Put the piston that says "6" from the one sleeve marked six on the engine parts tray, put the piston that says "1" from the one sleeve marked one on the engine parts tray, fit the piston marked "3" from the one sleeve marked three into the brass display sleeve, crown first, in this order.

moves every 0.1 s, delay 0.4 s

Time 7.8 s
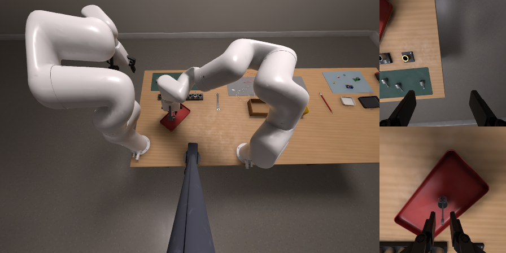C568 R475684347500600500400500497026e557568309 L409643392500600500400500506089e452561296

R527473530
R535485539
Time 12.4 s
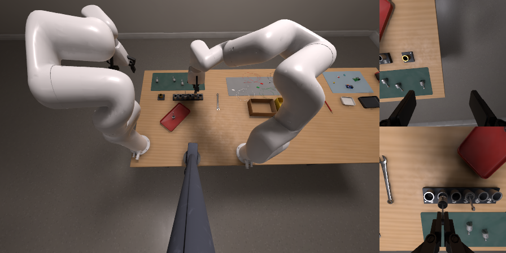C569 R511669386500600500400500498004e572563311 L409643392500600500400500506089e452561296

R460501457
R464506460
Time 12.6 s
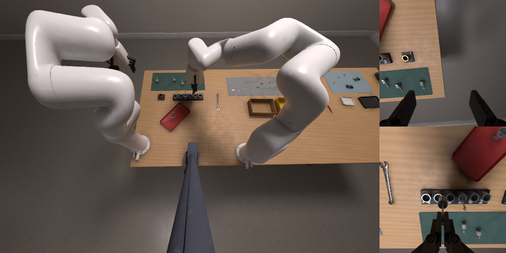C568 R505666381500600500400500497004e572562309 L409643392500600500400500506089e452561296

R470509466
R480512478
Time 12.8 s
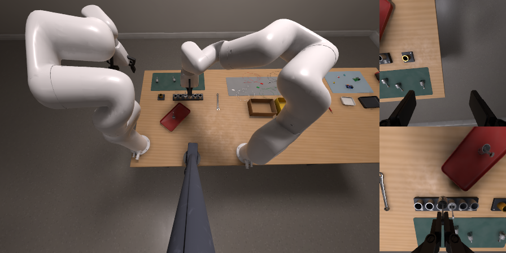C568 R497666372500600500400500497004e570562307 L409643392500600500400500506089e452561296

R487512486
R494512493
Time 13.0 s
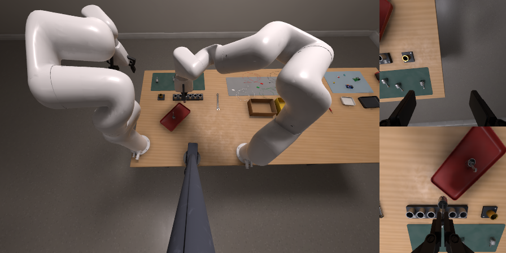C568 R490667364500600500400500497004e568562306 L409643392500600500400500506089e452561296

R497508497
R500505500
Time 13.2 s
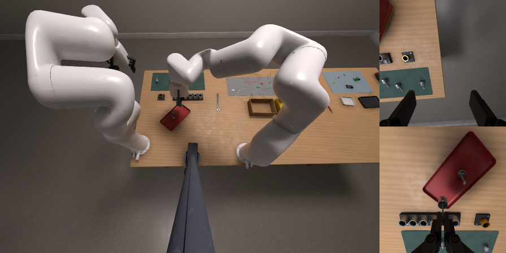C568 R486669359500600500400500497004e567563306 L409643392500600500400500506089e452561296

hold
hold
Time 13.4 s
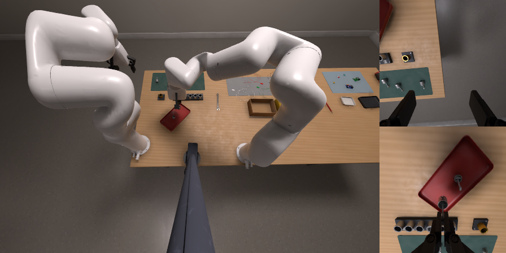C569 R484671357500600500400500497004e565564307 L409643392500600500400500506089e452561296

hold
hold
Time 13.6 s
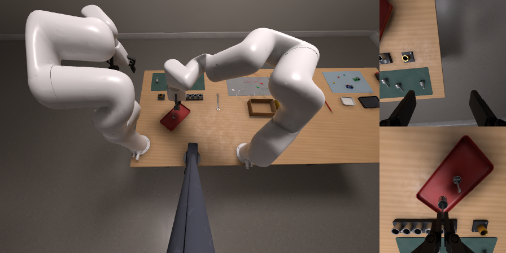C568 R484672357500600500400500497004e565564307 L409643392500600500400500506089e452561296

R500507500
R500515500
R500524499e490506505
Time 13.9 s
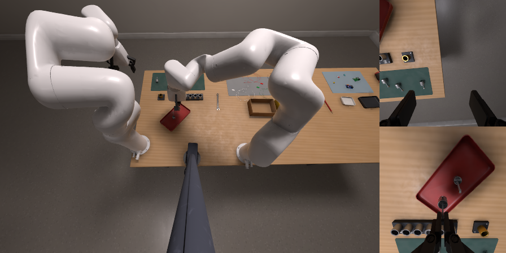C568 R484673357500600500400500497004e565564307 L409643392500600500400500506089e452561296

R500525500
R499521500
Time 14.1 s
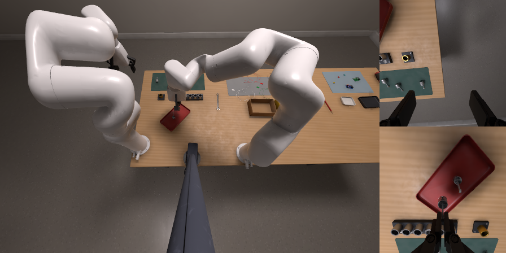C568 R484672357500600500400500497004e565564307 L409643392500600500400500506089e452561296

R501515500501500500520
R499506500
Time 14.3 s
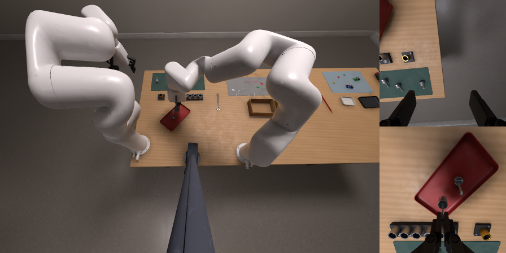C568 R484677357500600500400500497004e563565309 L409643392500600500400500506089e452561296

hold
hold
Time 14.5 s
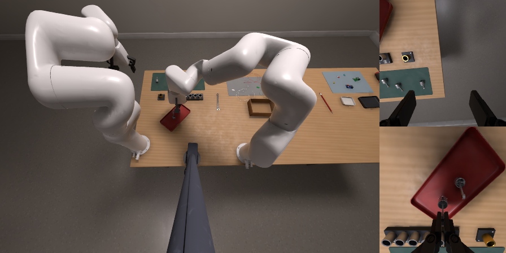C568 R484682357501600499400501497004e561567310 L409643392500600500400500506089e452561296

hold
hold
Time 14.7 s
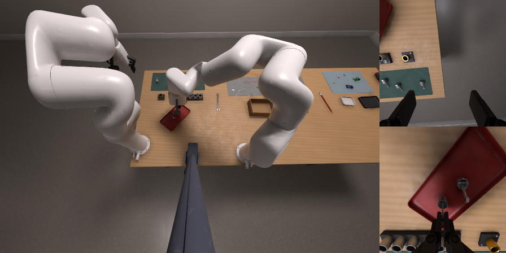C569 R484684357500600500400500497004e561567310 L409643392500600500400500506089e452561296

R500500500
hold
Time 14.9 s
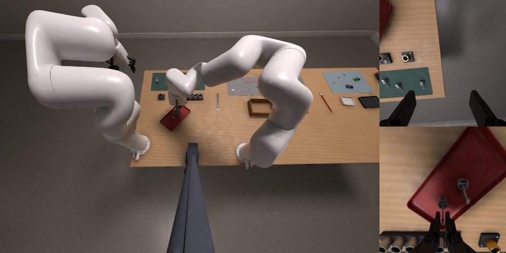C568 R484684357500600500400500497016e560567310 L409643392500600500400500506089e452561296

hold
hold
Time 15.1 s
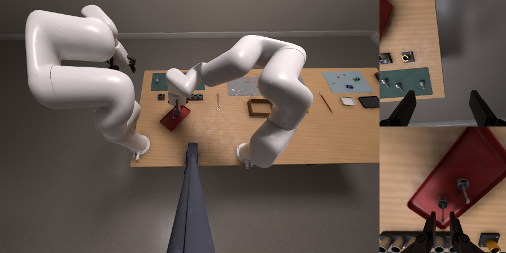C568 R484684357500600500400500497026e561567310 L409643392500600500400500506089e452561296

R500492500
R501482502
R503469512
R508465524
R514473540
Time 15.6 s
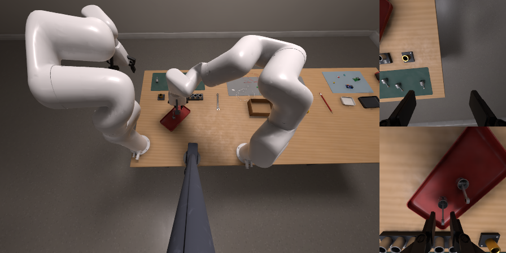C568 R484684357500600500400500497026e561567310 L409643392500600500400500506089e452561296

R517485550
R519499552
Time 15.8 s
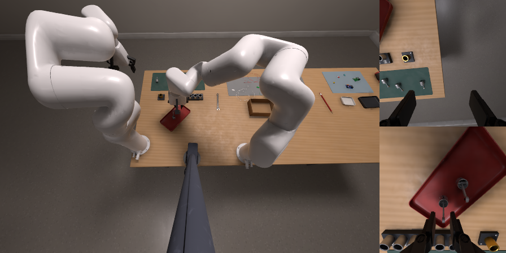C568 R484679357500600501400500497026e563565309 L409643392500600500400500506089e452561296

R516502548
R512505536
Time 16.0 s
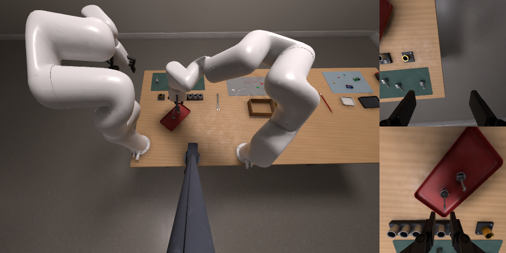C568 R486672363500600501400500497026e565565309 L409643392500600500400500506089e452561296

R509508524
R504508512
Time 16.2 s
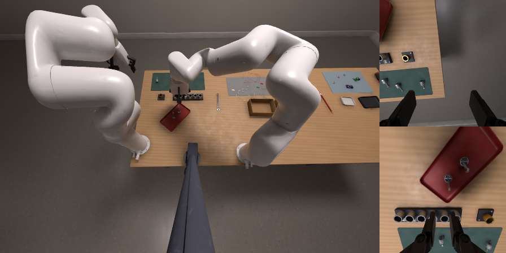C568 R489671373500600500400500497026e565566313 L409643392500600500400500506089e452561296

R502507507
hold
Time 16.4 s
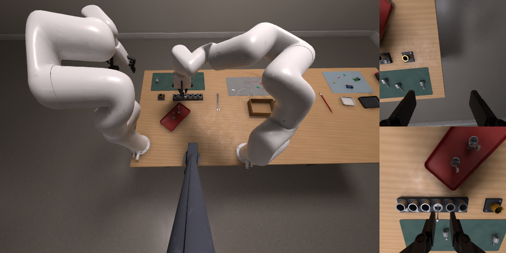C568 R492671382500600500400500497026e564568316 L409643392500600500400500506089e452561296

R500502501
hold
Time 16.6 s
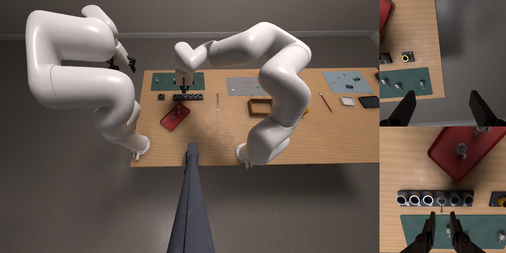C569 R493673386500600500400500497026e564569318 L409643392500600500400500506089e452561296

hold
hold
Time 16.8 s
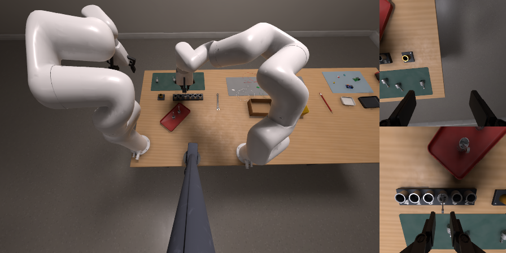C568 R494674387500600500400500497026e563570319 L409643392500600500400500506089e452561296

R500503500
R500507500
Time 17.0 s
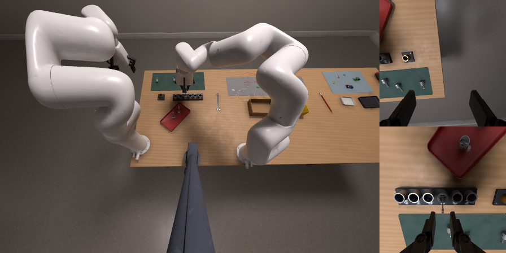C568 R494674387500600500400500497026e563570319 L409643392500600500400500506089e452561296

R500513499
R500515499
R500514500
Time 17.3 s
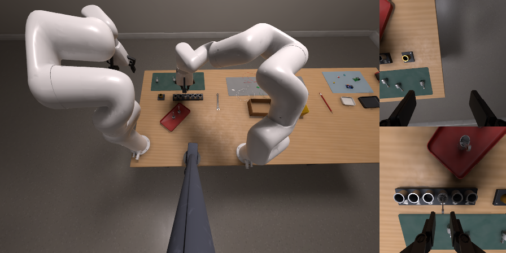C568 R494674387500600500400500497026e563570319 L409643392500600500400500506089e452561296

R500511500
hold
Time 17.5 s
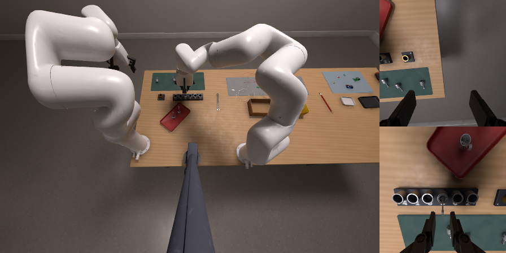C568 R494677387500600500400500497026e563571320 L409643392500600500400500506089e452561296

hold
hold
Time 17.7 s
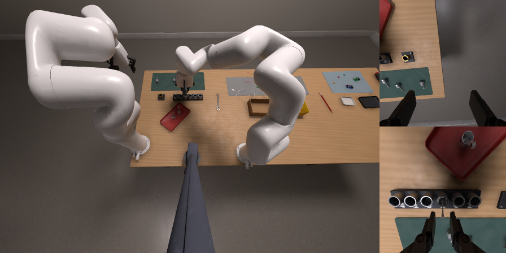C568 R494680387500600500400500497026e562571320 L409643392500600500400500506089e452561296

R500500500500500500474
hold
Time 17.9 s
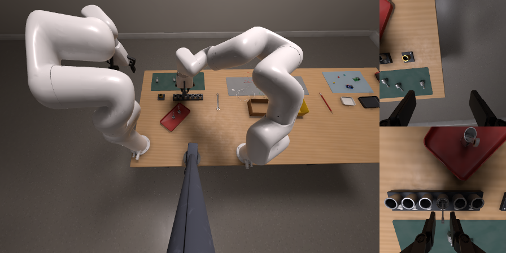C568 R494681387500600500400500497026e562572321 L409643392500600500400500506089e452561296

hold
hold
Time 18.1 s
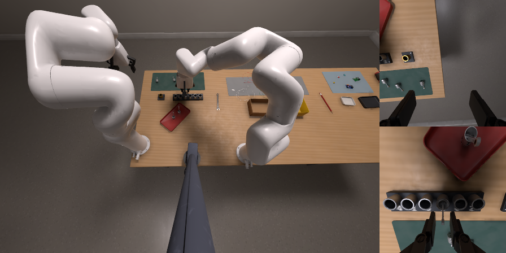C568 R494681387500600500400500497026e562572321 L409643392500600500400500506089e452561296

hold
hold
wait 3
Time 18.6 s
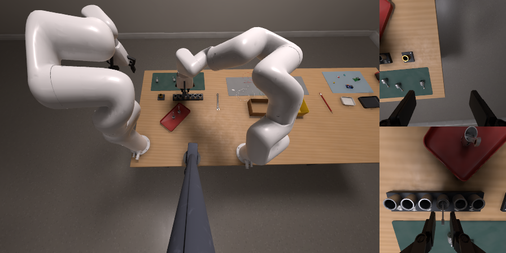C568 R494681387500600500400500497026e562572321 L409643392500600500400500506089e452561296

hold
hold
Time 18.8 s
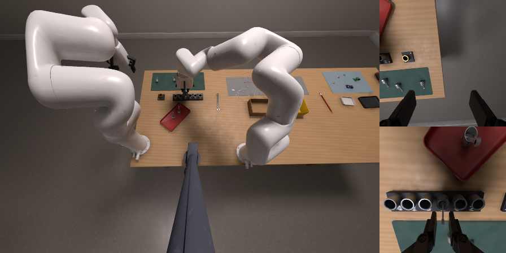C568 R494681387500600500400500497014e562572321 L409643392500600500400500506089e452561296

hold
hold
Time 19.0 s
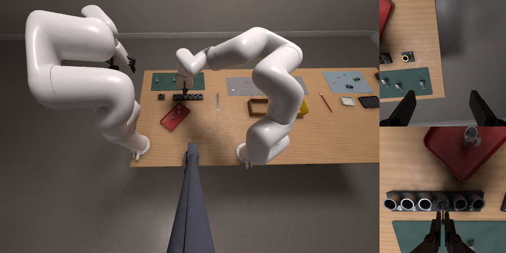C568 R494681387500600500400500497004e562572321 L409643392500600500400500506089e452561296

hold
R500494500
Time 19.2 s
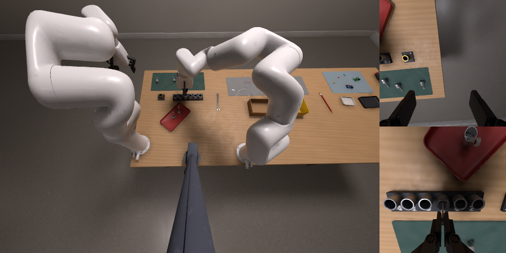C568 R494681387500600500400500497004e562572321 L409643392500600500400500506089e452561296

R500489500
R499482501
R499479501
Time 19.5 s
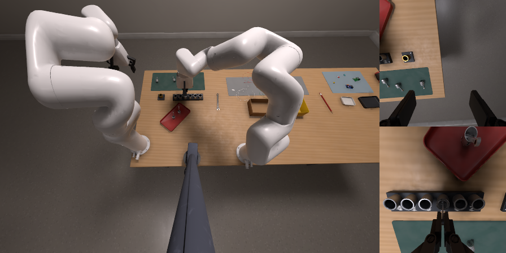C568 R494681387500600500400500497004e562572321 L409643392500600500400500506089e452561296

R500477500
R498477500
